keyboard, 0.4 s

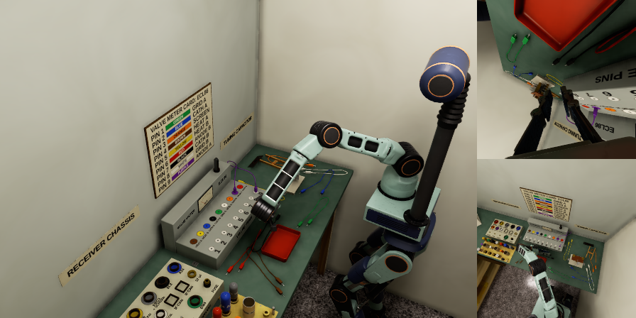R 129 1109 1286, 17 58 79, -81 54 -23, 23. Base. Camera 1226, 0 56 83, 100 0 0

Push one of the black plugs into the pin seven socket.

> d6 f15 s3 e13 j11
